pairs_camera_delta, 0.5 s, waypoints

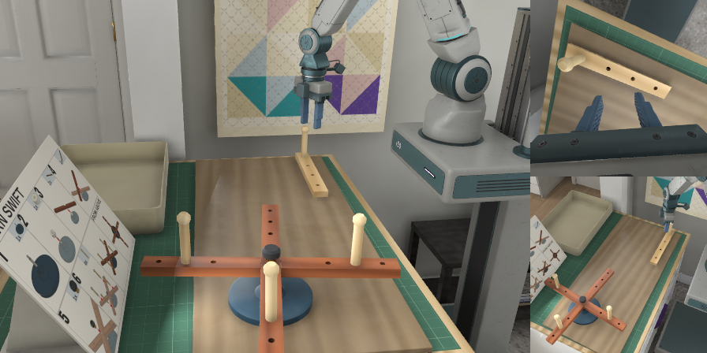R 129 -154 1451, -2 92 40, 57 34 -75, 46. Base. Camera 1418, 1 -92 -40

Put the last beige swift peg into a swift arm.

position x=-6 y=-8 z=+105 rotation rx=+0.6 ry=-5.5 rz=-2.4 | base forward=+0 left=+0 turn_left=+0.0
